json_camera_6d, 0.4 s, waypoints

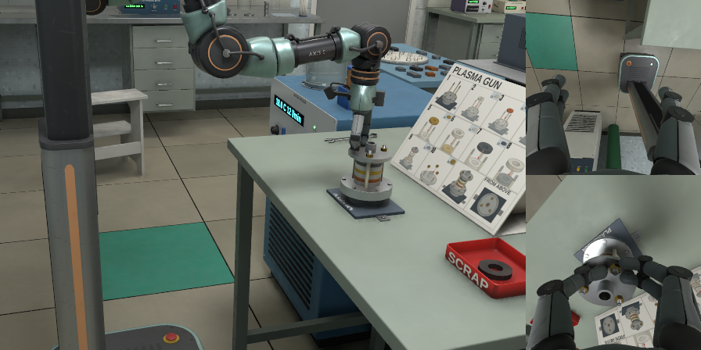R 206 -59 1336, -5 93 37, 26 -35 90, 14, tips 0 -16 129, 12 15 130, -12 15 131. L -175 -344 1725, -5 93 37, 33 36 -87, 126, tips 0 75 145, 12 -74 147, -12 -74 147. Base. Camera 554, 4 -93 -37
{"right": {"position": [0.206, -0.059, 1.336], "rotation": [-0.964, -0.143, 0.225, 0.262, -0.350, 0.900], "gripper": 0.014, "thumb": [0.000, -0.016, 0.129], "index": [0.012, 0.015, 0.130], "middle": [-0.012, 0.015, 0.131]}, "left": {"position": [-0.175, -0.344, 1.725], "rotation": [0.942, -0.081, 0.325, 0.331, 0.362, -0.871], "gripper": 0.126, "thumb": [0.000, 0.075, 0.145], "index": [0.012, -0.074, 0.147], "middle": [-0.012, -0.074, 0.147]}, "base": [0.000, 0.000, 0.000]}

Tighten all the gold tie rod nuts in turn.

{"right": {"position": [0.205, -0.056, 1.338], "rotation": [-0.963, -0.142, 0.228, 0.264, -0.350, 0.899], "gripper": 0.010, "thumb": [0.000, -0.012, 0.130], "index": [0.012, 0.011, 0.131], "middle": [-0.012, 0.011, 0.131]}, "left": {"position": [-0.176, -0.344, 1.725], "rotation": [0.942, -0.082, 0.324, 0.331, 0.368, -0.869], "gripper": 0.126, "thumb": [0.000, 0.075, 0.145], "index": [0.012, -0.074, 0.147], "middle": [-0.012, -0.074, 0.147]}, "base": [0.000, 0.000, 0.000]}
